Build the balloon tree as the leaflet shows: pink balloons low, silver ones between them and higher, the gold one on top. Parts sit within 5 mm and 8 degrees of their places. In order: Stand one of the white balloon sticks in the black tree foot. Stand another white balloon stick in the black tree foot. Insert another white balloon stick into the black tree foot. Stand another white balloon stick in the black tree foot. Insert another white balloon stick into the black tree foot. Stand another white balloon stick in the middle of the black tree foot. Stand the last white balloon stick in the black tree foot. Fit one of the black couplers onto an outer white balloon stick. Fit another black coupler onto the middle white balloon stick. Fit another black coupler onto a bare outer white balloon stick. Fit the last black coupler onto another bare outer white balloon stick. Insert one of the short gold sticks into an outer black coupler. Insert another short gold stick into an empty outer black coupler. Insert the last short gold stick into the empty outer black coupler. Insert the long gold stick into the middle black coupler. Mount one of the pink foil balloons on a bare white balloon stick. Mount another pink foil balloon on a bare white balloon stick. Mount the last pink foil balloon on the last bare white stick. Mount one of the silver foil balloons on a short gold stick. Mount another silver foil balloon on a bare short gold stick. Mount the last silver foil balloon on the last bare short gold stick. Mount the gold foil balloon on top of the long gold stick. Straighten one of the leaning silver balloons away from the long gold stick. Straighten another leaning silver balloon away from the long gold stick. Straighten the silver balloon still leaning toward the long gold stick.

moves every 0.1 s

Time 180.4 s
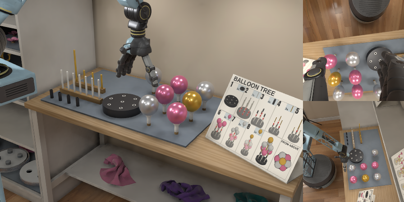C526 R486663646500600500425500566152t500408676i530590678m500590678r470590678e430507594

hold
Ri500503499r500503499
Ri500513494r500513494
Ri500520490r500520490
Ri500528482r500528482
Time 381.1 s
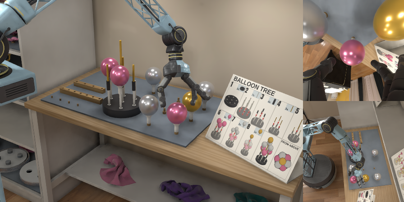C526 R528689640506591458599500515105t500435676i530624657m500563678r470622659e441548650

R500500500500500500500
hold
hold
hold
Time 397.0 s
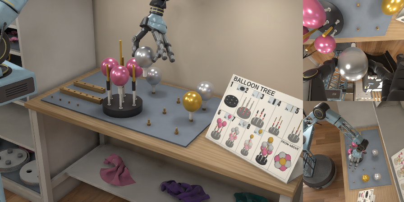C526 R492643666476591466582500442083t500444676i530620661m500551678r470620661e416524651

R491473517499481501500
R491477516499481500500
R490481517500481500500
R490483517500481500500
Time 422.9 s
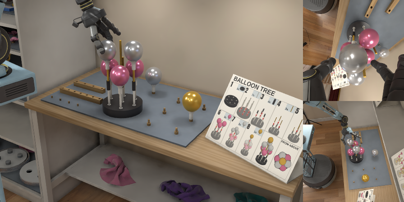C526 R447642691541591491520500598104t500435676i530624657m500563678r470622659e380494627

R511465510500503500500
R520466519500505500500
R530473530499506500500
R535483536499507500500
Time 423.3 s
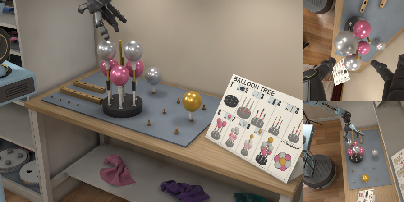C526 R454627698540591489526500597105t500435676i530624657m500563678r470622659e382494626

R539493539500507500500
R540500539500506499500
R539507539500506499500
R538513539501506499500
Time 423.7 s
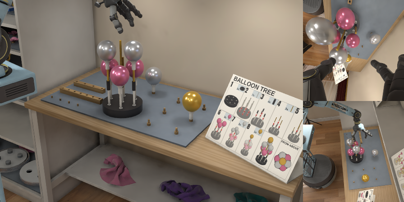C526 R470626715539591484535501594105t500435676i530624657m500563678r470622659e392504641

R537519537501505499500
R536524535501505499500
R533529533501505499500
R531534532501504499500
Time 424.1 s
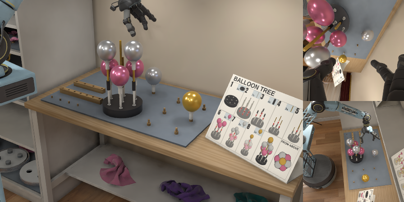C526 R482634728538591482542501591105t500435676i530624657m500563678r470622659e402520656

R528539528501504499500
R525543525501504499500
R521548521500503499500
R518550518500503499500
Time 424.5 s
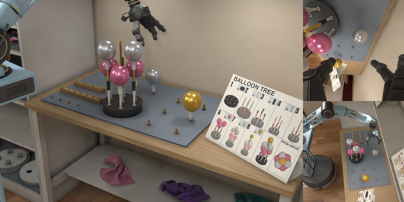C526 R494653741536591479548501588105t500435676i530624657m500563678r470622659e411540669

R515552514501502499500
R511552510501502499500
R507550507
R504546505501501499500
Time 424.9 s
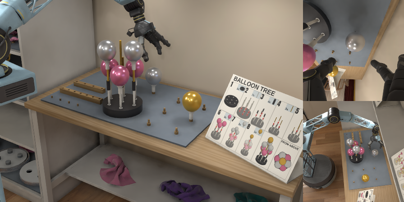C526 R499671745536591477551501586105t500435676i530624657m500563678r470622659e416558677

R502538502e508523506
R501530501e508518503
R501520500501500500500e504512503
R500513500
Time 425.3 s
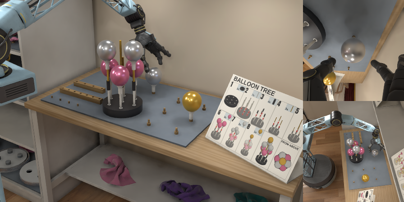C526 R500687747536591478552500585105t500435676i530624657m500563678r470622659e419566679

hold
hold
hold
R500500500
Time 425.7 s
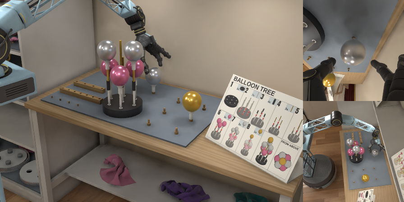C526 R500689747536591478552500585105t500435676i530624657m500563678r470622659e419567680

hold
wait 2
R500505499t500505500m500499500r500502498
R500512499t500508500m500496500
R500518499t500507500m500492500
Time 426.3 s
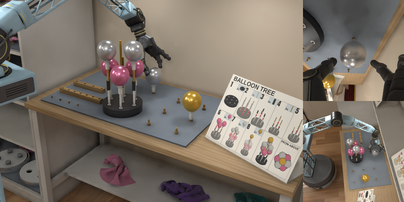C526 R500691746536591478552500585100t500438676i530624657m500562678r470622660e419568680

R500518500t500503500m500490500
R499517499m500496500
R500514500m500496500
R500510500t500501500
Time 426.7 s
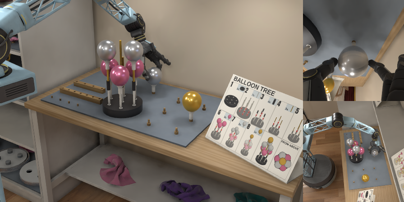C526 R500698746536591478552500585090t500441676i530624657m500554678r470621660e420573681

R500507500t500503500
Rt500504500
Rt500504500
Rt500501500i500499501m500495500
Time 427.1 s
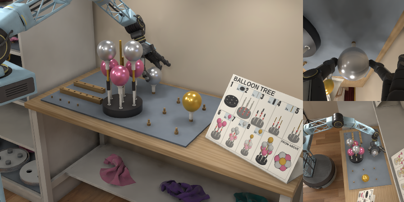C526 R500700746536591478552500585087t500443676i530624657m500553678r470621660e420574682

R500500500t500504500i500495504m500490499r500499500
Rt500506500i500493506m500486499r500495504
Rt500507500i500493506m500488499r500492506
Rt500509500i500492506m500488499r500494505
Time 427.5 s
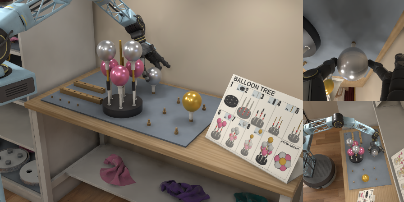C526 R500700746536591478552500585083t500443676i530618663m500549678r470612668e420574682

Rt500507500i500492506m500492499r500496503
Rt500505500i500492506m500494500
Rt500503500i500493505m500496500r500501499
Ri500498501m500498500r500504497
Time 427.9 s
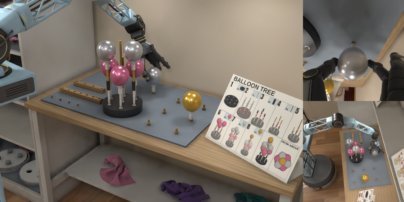C526 R500700746536591478552500585082t500444676i530610669m500549678r470610669e420574682

Rt500502500i500503497m500499500r500506495
Rt500501500i500505496r500505496
Ri500505496m500499500
R500496500i500505497m500499500
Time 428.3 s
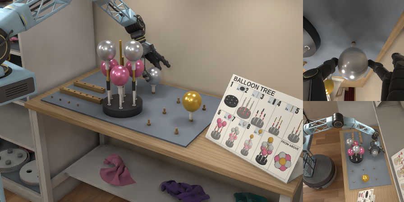C526 R500700746536591478552500585083t500444676i530613666m500550678r470615665e420574682

R500489500i500505496r500503498
R500480499500501500500i500505496m500499500r500504497
R499473499500502500500i500504497
R495466496500506500500r500503498
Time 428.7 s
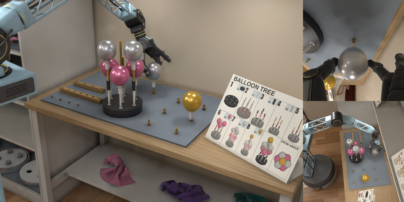C526 R500693746536591478553500585083t500444676i530618662m500550678r470619662e419569681

R487459491500511500500r500501499
R481454486500514500500i500499500m500498500r500501499
R478453483499516501500t500502500m500497500
R476453481499516501500i500498501
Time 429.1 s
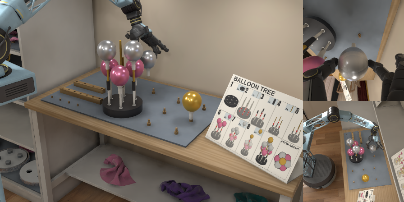C526 R493675741532591472567499574083t500444676i530619662m500551678r470617663e414556677

R475454481499516501500i500499501
R474454480499516500500
R474455479499516500500t500501500m500498500
R474455479499516500500
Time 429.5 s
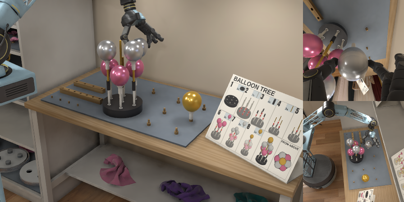C526 R481654731524591465583499555083t500444676i530618663m500550678r470617663e407540672

R473455479499517501500
R473456479499517501500i500501499r500504497e488470481
R474458479499517501500
R475461480499517501500
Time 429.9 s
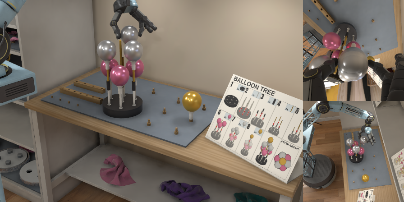C526 R471638724516591461593499537083t500444676i530618662m500550678r470620662e401527664

R478467483499516501500
R483477486499514500500
R489487491499511500500
R494497495499507501500
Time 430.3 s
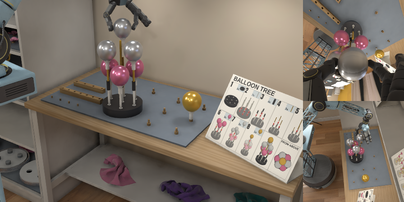C526 R464628717508591458598499518083t500444676i530619662m500550678r470621660e397520659

R498504498
R500507499500501501500
hold
hold
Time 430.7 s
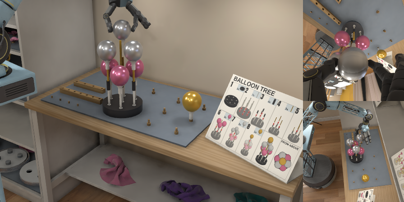C526 R463630717506591458599500515083t500444676i530619662m500550678r470621660e397521660

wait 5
R500508499
R501516499
R501522499
R500522499
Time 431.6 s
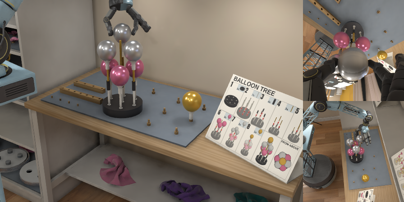C526 R463635717506590458599500515083t500444676i530619662m500550678r470621660e398523661

R500518499500500499500
R500513500
R500509500
R500507500
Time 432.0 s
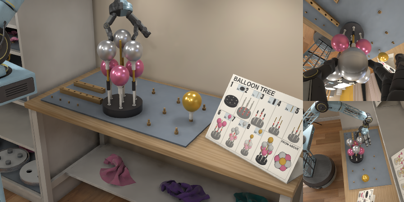C526 R463641717507590458599500515083t500444676i530619662m500550678r470621660e399525663

hold
hold
hold
R500505499
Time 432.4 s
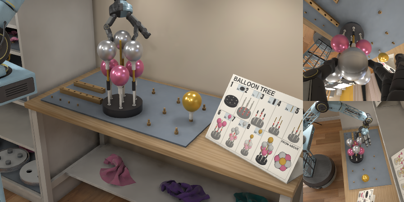C526 R463642717507590458599500515083t500444676i530619662m500550678r470621660e399525663

R500510499
R500511500
R500507500
R498503497502500499500
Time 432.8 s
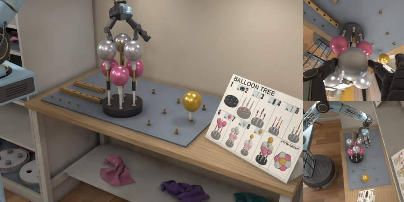C526 R463646717507590458599500515083t500444676i530619662m500550678r470621660e399527665

R496500494503500498500
R494499493504500498500
R494499493504500498500
R496500494504500498500
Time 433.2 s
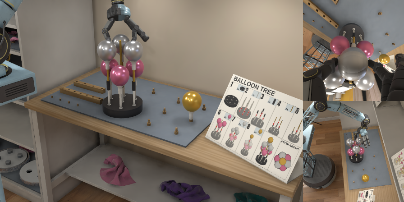C526 R461646714509592462599496515083t500444676i530619662m500550678r470621660e397522661

R497499495503500498500
R500500500500500500500
R502500504497500502500
R504501507496500503500
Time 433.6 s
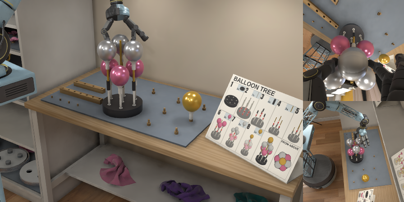C526 R461646714509592463599496515083t500444676i530619662m500550678r470621660e396521661

R505500506496500502500
R504501505496500502500
R504502506497500502500
R503502505498500501500
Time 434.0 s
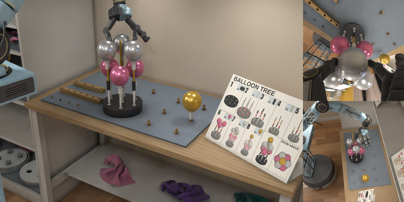C526 R463647716507591458599500515083t500444676i530619662m500550678r470621660e399526664

R502501503499500501500
R501500501
hold
hold
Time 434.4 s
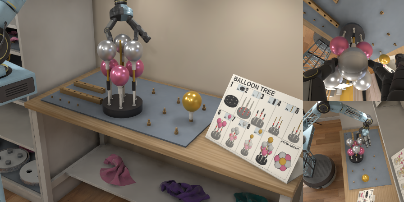C526 R463647717506590457599501515083t500444676i530619662m500550678r470621660e400528665

hold
Rm500499500
Rt500501500
Rt500499500m500501500
hold
Rt500498500m500501500
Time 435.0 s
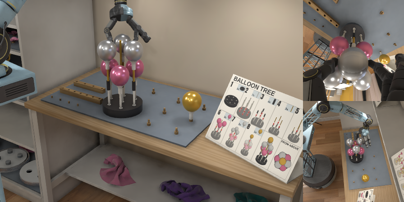C526 R463647717506590457599501515085t500443676i530619662m500551678r470621660e400528665

Rt500498500m500501500
Rt500496500m500503500
Rt500497500
Rt500498500
Rt500500499i500503498m500503500r500502498
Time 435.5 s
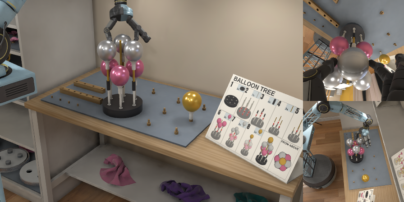C526 R463647717506590457599501515091t500440676i530619662m500554678r470621660e400528665

Rt500501500i500504497r500503498
Ri500505496r500503497
hold
Rr500501499
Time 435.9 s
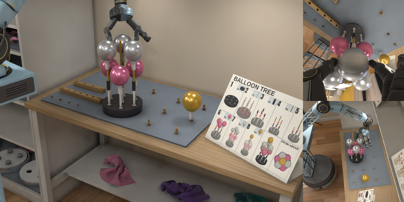C526 R463647717506590457599501515092t500441676i530624658m500556678r470621660e400528665

Rr500504496
Rt500498500m500502500
Rt500495500m500506500r500504496
Rt500494500m500507500
Rr500503497
Rr500504496
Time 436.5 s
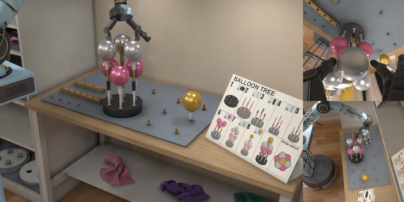C526 R463647717506590457599501515103t500436676i530624658m500563678r470622660e400528665

Rt500498500
Rr500503497
hold
R500498500
R500491500
R500483500r500503497
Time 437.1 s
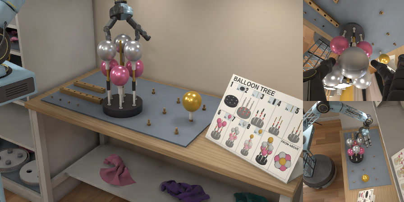C526 R463645717506590457599501515105t500435676i530624658m500563678r470621661e400527665

R500474499
R503468498
R512463492500499500500r500503497
R524463485499498500500
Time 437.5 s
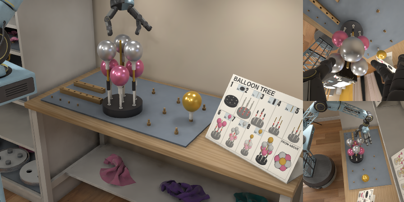C526 R466631715507590458599501516105t500435676i530624658m500563678r470619662e399523661

R536469478499498500500r500503497
R543480474500497500500r500503497
R547491471500497500500r500506494
R548498470500497500500
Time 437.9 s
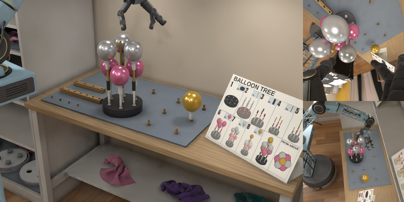C526 R484624705508590458598501520105t500435676i530624658m500563678r470618663e405520655

R548504470500498500500
R548509471500498499500
R547514471500497499500
R546517471500497499500
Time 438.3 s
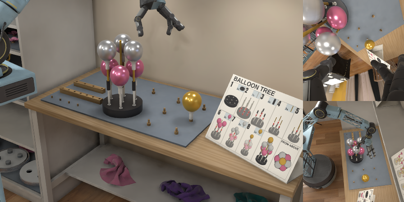C526 R505628693509590458597501524105t500435676i530624658m500563678r470619662e415524653

R546520472500497499500
R544524473
R542529475501498500500r500503497
R540532476501497500500
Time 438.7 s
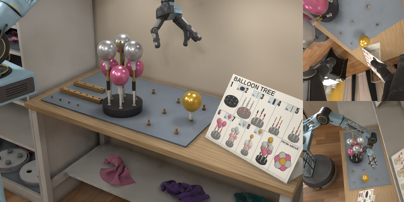C526 R521637684510590458597501526105t500435676i530624658m500563678r470619662e426532651

R537536476r500506495
R534538478500498499500
R531543481500498499500
R528546484501497499500e525528496
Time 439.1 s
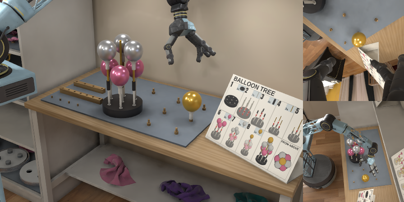C526 R537655675511590459596501529105t500435676i530624657m500563678r470624658e437543650

R523550486e523529497
R518551488e520530500
R513550492500499499500e516530503
R509546496
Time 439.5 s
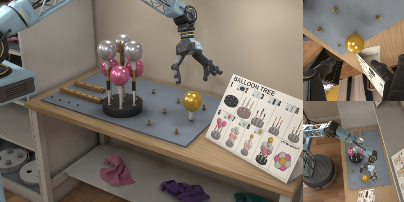C526 R545676670512590459595501531105t500435676i530624657m500563678r470624657e447556650

R504538497501499499500
R501531498
R500521500
R500514501500499500500
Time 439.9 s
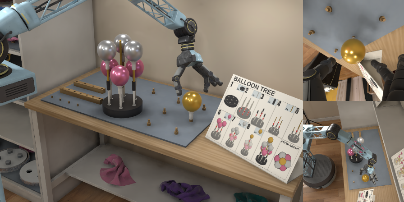C526 R546688670513591460595500531105t500435676i530624657m500563678r470625657e450564651

R500506501
hold
hold
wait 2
R500505499t500503500m500497500
